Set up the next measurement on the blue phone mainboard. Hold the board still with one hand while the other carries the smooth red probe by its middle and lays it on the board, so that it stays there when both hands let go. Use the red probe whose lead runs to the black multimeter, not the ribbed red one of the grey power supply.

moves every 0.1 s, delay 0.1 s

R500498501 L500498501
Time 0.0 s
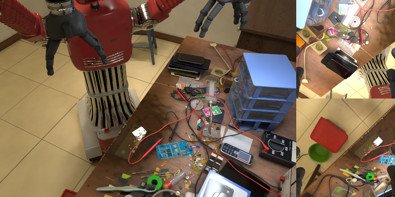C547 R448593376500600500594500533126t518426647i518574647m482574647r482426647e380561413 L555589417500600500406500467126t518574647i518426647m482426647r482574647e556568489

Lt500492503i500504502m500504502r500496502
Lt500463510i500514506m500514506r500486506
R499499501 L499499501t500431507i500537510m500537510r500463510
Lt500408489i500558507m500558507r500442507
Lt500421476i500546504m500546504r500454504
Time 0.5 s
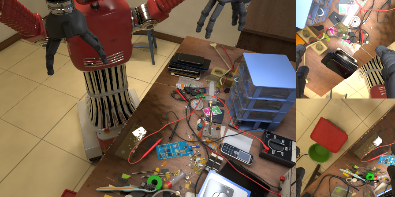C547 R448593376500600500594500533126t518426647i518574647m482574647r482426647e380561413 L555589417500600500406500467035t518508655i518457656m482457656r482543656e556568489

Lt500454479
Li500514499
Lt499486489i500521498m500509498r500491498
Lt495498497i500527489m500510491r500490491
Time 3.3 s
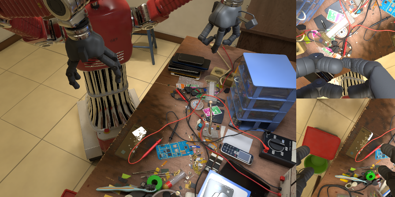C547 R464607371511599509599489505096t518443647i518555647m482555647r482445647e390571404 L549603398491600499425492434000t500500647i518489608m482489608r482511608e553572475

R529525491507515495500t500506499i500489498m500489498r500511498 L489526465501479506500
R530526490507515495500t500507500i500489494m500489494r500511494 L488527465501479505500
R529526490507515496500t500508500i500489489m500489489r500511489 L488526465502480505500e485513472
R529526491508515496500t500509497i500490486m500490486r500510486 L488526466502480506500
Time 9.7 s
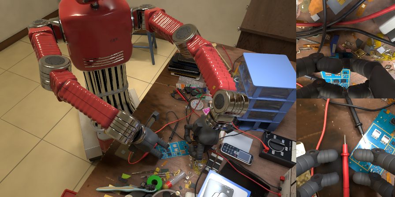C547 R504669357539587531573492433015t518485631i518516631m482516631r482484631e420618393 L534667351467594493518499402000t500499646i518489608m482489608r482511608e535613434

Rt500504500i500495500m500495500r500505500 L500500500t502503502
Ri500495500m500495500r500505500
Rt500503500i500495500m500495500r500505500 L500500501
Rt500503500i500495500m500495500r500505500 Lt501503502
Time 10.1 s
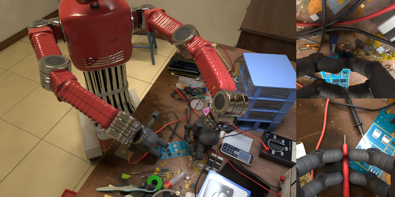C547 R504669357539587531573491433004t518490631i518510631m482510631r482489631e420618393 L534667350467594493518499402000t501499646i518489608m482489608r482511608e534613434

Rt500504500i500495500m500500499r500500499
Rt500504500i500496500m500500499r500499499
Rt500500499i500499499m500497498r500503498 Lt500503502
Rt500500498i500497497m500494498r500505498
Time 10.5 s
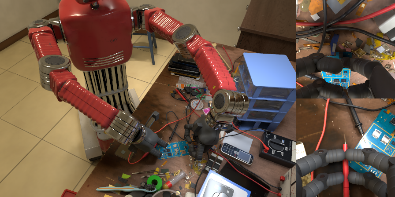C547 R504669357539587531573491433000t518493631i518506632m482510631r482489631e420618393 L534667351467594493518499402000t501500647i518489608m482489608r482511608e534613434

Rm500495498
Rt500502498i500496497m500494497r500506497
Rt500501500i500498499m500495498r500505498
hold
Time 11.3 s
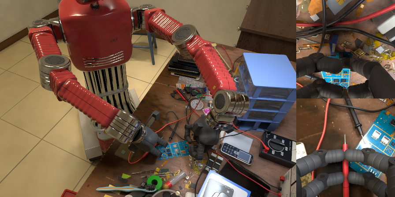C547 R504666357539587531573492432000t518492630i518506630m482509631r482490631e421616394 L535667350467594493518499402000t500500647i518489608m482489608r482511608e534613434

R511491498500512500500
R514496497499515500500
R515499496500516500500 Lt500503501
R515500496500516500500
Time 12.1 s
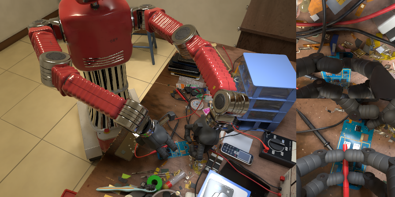C547 R517666353549586512536492407000t518492630i518506630m482509631r482490631e422614395 L535667351467594493518499402000t500501647i518489608m482489608r482511608e534613434

R507502499500507500500 L499500501
R503500499500503500500
Lt501501501
hold
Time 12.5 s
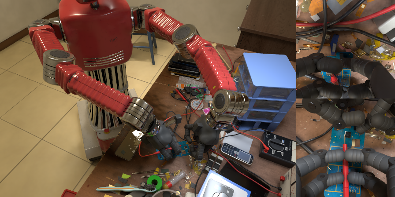C547 R519667352550586508530492405000t518492630i518506630m482509631r482490631e424614396 L535667351467594493518499402000t500501647i518489608m482489608r482511608e534613434

hold
hold
R500499501
R500501501
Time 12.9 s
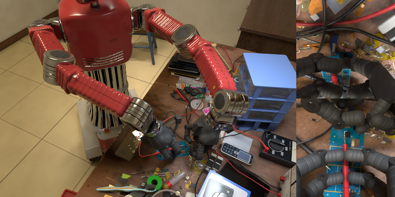C547 R519667352550586508530492405000t518492630i518506630m482509631r482490631e424614396 L535667351467594493518499402000t500501647i518489608m482489608r482511608e534613434

R500503501 Lt501500500
R499504501 L500501501
R499504501
R500498501 L500500501
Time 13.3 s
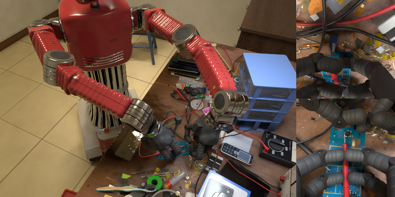C547 R519668352550586508530492405000t518492630i518506630m482509631r482490631e423614395 L535667351467594493518499402000t500501647i518489608m482489608r482511608e534613434

L500500501
Lt500500501
hold
hold
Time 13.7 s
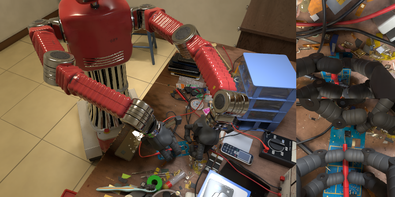C547 R519668352550586508530492405000t518492630i518506630m482509631r482490631e424614396 L535667351467594493518499402000t500500647i518489608m482489608r482511608e534613434

hold
hold
Rt500498500i500502500m500499498r500502499 Lt501500500
Rt500494500i500507500m500503499r500497499
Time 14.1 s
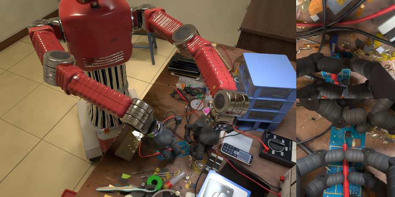C547 R519668352550586508530492405000t518492630i518506630m482509631r482490631e424614396 L535667351467594493518499402000t500500647i518489608m482489608r482511608e534613434

Rt500492501i500510501m500506500r500494500
Rm500506500r500494500
Rt500497500
Ri500502500
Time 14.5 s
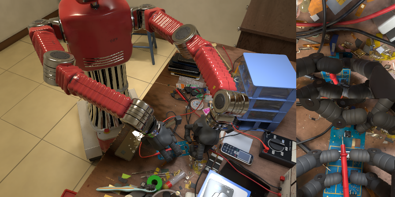C547 R519668352550586508530492405015t518484631i518515631m482515631r482485631e424614396 L535667351467594493518499402000t500500647i518489608m482489608r482511608e534613434

R499499501
hold
hold
R500498500
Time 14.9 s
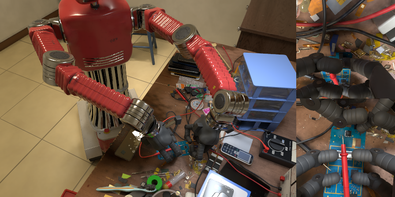C547 R519668352550586508530492405016t518484630i518516631m482516631r482484631e423614395 L535667351467594493518499402000t500500647i518489608m482489608r482511608e534613434

R500495500t500497500i500504500m500503500r500496500 L500497501
R500491501t500493500i500507500m500507500r500493500 L500492501
R498483501t500490501i500510500m500510500r500490500 L499484502
R495476501t500491501i500509500m500509500r500491500 L499477503
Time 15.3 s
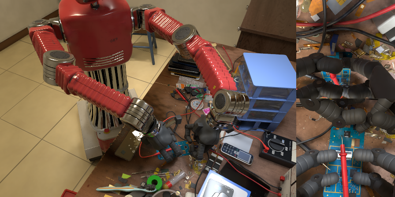C547 R519666352549586509530492405024t518480630i518520631m482520631r482480631e423613396 L535665351467594494518500402000t501500647i518489608m482489608r482511608e534611434

R491469500t500494501 L501470506
R487463499m500503500 L503464509t499500500
R483459498t500499500 L504460512
R484460499t500500499e488478502 L504462514
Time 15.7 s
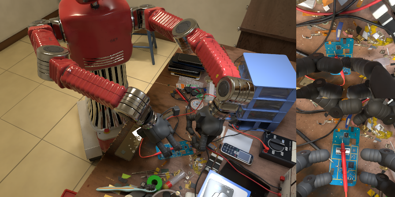C547 R515652352550586508530492405039t518472631i518527631m482527631r482473631e418605395 L536652353467594493518499402000t500500647i518489608m482489608r482511608e535604437

R487468498 L503470512
R491477500 L502479509
R495489500 L501490504
L500496502
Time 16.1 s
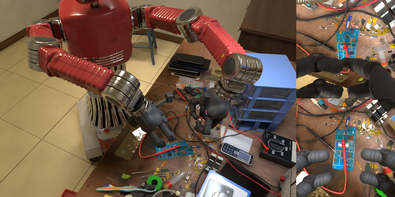C547 R510641351550586508530492405039t518472630i518528631m482527631r482472631e416600396 L537641357467594493518499402000t500500647i518489608m482489608r482511608e537598440

hold
hold
hold
hold
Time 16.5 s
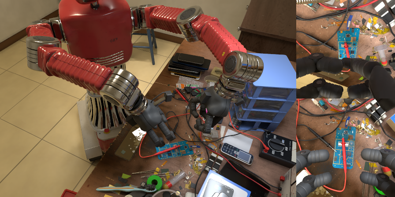C547 R510640351550586508530492405039t518472630i518528631m482527631r482472631e416600396 L537641357467594493518500402000t500500647i518489608m482489608r482511608e538598440

hold
hold
hold
hold
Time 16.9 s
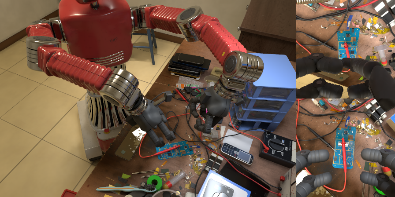C547 R510640351550586508530492405039t518472630i518528631m482527631r482472631e416600396 L537641357467594493518500402000t500500647i518489608m482489608r482511608e538598440

hold
hold
hold
hold
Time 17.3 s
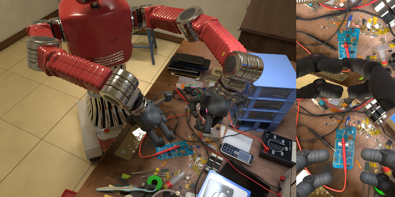C547 R510640351550586508530492405039t518472630i518528631m482527631r482472631e416600396 L537641357467594493518500402000t500500647i518489608m482489608r482511608e538598440

hold
hold
hold
hold
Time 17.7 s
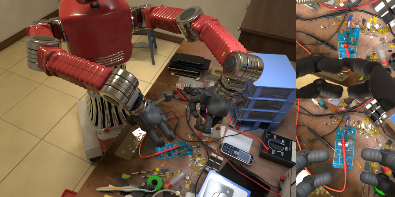C547 R510640351550586508530492405039t518472630i518528631m482527631r482472631e416600396 L537641357467594493518500402000t500500647i518489608m482489608r482511608e538598440

done
